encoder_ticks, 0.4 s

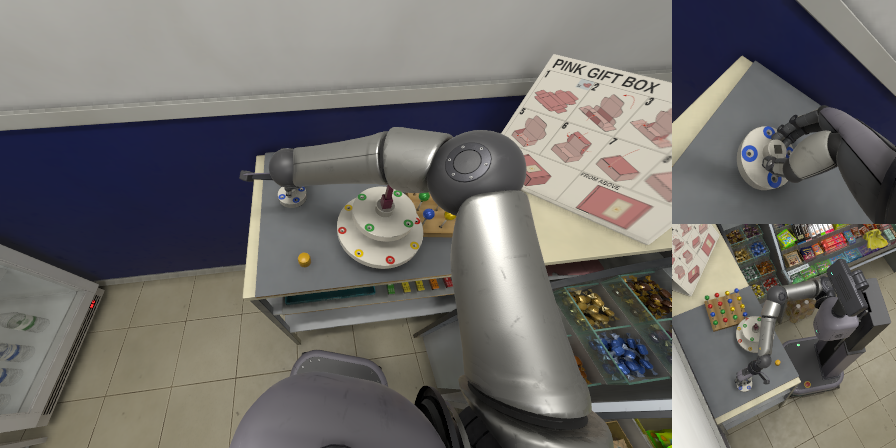R joints 116 -6 59 83 -101 -50 102, 520 196 41, 0 20 -98, 100 1 0, 19, tips 13 22 104, 20 53 105, 5 54 105, -8 34 54. Torso joints 711. Base. Head 9 56. Camera 121 11 511, 55 9 -83, 16 -99 0
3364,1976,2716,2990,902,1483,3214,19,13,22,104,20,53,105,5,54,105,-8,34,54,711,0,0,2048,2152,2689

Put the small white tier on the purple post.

3412,2080,2771,3063,955,1499,3055,4,14,35,101,19,47,103,5,48,103,-8,34,50,711,0,0,2048,2152,2689
